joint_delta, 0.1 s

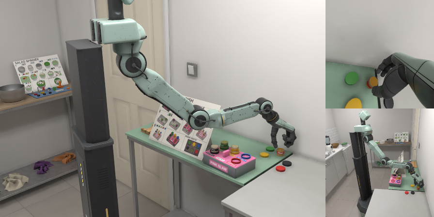R joints 11 40 59 -1 -62 2, 826 -130 66, 0 0 -100, 97 -23 0, 43, tips 20 25 149, 31 87 150, 8 87 150, -13 48 79. Torso joints 701. Base. Camera -447 -1449 891, 39 86 -33, 90 -43 -4

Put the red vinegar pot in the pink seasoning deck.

R496498472497532506499t500501500i500500500m500500500r500500499 B500500500
